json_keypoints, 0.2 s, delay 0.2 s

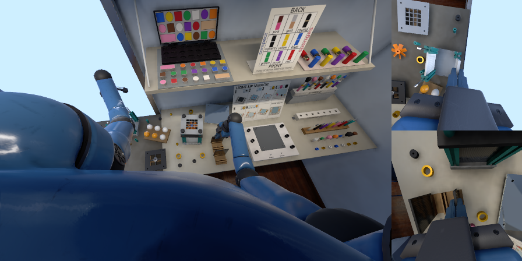R 485 -24 108, -12 27 -95, 91 41 0, 6. L 461 684 244, -10 27 -96, 94 34 0, 5. Base. Camera 91 18 935, 43 12 -89, 28 -96 0
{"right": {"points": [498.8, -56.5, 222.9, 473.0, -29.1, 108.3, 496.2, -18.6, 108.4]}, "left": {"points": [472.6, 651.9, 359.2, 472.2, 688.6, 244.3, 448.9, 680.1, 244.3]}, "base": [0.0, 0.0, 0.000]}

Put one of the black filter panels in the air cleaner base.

{"right": {"points": [498.9, -56.5, 223.4, 475.6, -28.1, 108.7, 493.8, -19.9, 108.8]}, "left": {"points": [472.8, 652.0, 353.4, 470.3, 687.9, 238.5, 451.4, 681.0, 238.5]}, "base": [-0.1, 0.1, 0.000]}
